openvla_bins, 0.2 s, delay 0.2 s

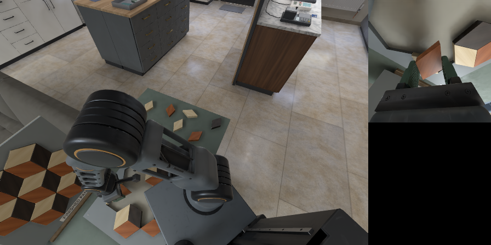R -276 286 637, 0 57 82, 45 73 -51, 51. Base. Camera 1600, 0 -57 -82

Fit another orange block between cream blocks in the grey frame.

127 136 126 129 126 125 130 128 128 128
